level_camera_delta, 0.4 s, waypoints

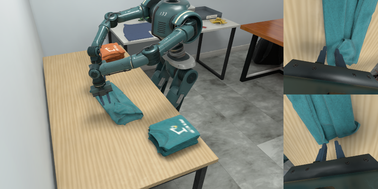R -266 772 1286, 14 99 7, -92 16 -37, 26. L -205 770 1026, 18 98 4, 94 -18 28, 26. Base. Camera 1619, 0 57 82, 100 0 0

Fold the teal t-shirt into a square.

R505453514490535522500 L472455528492459519500 B500500500
